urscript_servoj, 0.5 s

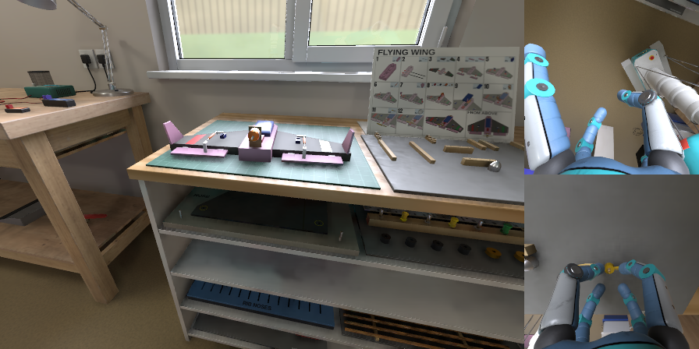R joints 54 111 -123 62 -23 51 -68, 110 -813 39, 0 1 -100, -100 4 0, 31, tips 0 -22 123, 23 0 123, 0 22 123, -23 0 123. L joints 116 72 -108 119 -69 70 -16, 397 253 196, 0 0 -100, 24 -97 0, 26, tips 0 20 123, 96 0 108, 0 -19 123, -93 0 111. Torso joints 412. Base. Head -36 28. Camera 151 -53 232, 72 -52 -46, -58 -81 0
servoj([0.9353, 1.9350, -2.1540, 1.0841, -0.4075, 0.8925, -1.1884]) # right
rq_move(192) # right
set_thumb([0.000, -0.022, 0.123]) # right
set_index([0.023, 0.000, 0.123]) # right
set_middle([0.000, 0.022, 0.123]) # right
set_ring([-0.023, 0.000, 0.123]) # right
servoj([2.0208, 1.2596, -1.8766, 2.0800, -1.1985, 1.2282, -0.2734]) # left
rq_move(202) # left
set_thumb([0.000, 0.020, 0.123]) # left
set_index([0.096, 0.000, 0.108]) # left
set_middle([0.000, -0.019, 0.123]) # left
set_ring([-0.093, 0.000, 0.111]) # left
set_torso([0.412])
set_base([0.000, 0.000, 0.0000])
set_head([-0.6211, 0.4815])

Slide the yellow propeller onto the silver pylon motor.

servoj([0.9222, 1.9049, -2.1635, 1.0667, -0.3767, 0.8796, -1.1969]) # right
servoj([2.0207, 1.2585, -1.8766, 2.0791, -1.1982, 1.2283, -0.2733]) # left
rq_move(203) # left
set_middle([0.000, -0.020, 0.123]) # left
set_ring([-0.096, 0.000, 0.108]) # left
set_base([0.000, 0.000, -0.0001])
set_head([-0.6191, 0.4815])
